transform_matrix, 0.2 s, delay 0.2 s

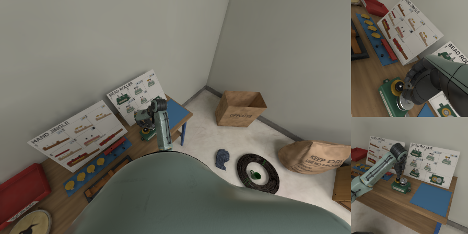R 550 101 133, 0 -1 -100, 45 89 -1, 18, tips 19 37 148, 30 73 149, 8 73 150, -13 52 68. Camera 100 -14 842, 55 -12 -82, -21 -98 0
matrix: -0.894 0.448 0.002 0.550 0.448 0.894 -0.013 0.101 -0.008 -0.011 -1.000 0.133; gripper: 0.018; thumb: 0.019 0.037 0.148; index: 0.030 0.073 0.149; middle: 0.008 0.073 0.150; ring: -0.013 0.052 0.068

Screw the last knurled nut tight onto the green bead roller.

matrix: -0.916 0.400 -0.002 0.546 0.400 0.916 0.000 0.113 0.002 -0.001 -1.000 0.122; gripper: 0.003; thumb: 0.020 0.050 0.144; index: 0.029 0.068 0.148; middle: 0.008 0.066 0.147
